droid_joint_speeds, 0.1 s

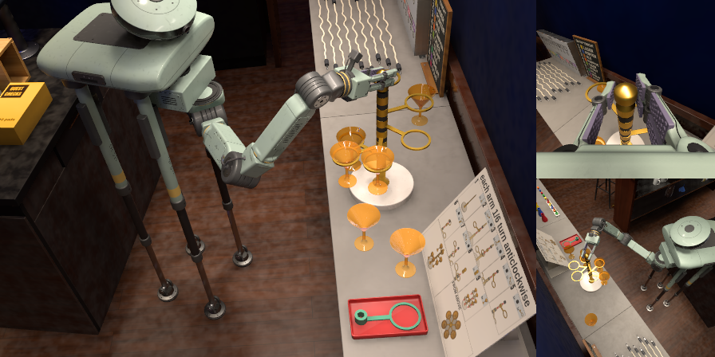R joints 49 95 -36 74 -66 79 -23, 814 -7 1285, 48 82 -31, 86 -50 0, 32. Torso joints 599. Base. Camera 1136 -1261 2209, -36 62 -70, 91 39 -12

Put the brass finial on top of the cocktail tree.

[0.19, -0.01, -0.11, 0.39, -0.25, -0.32, 0.43, 1.00, 0.000, 0.000, 0.000, 0.00]
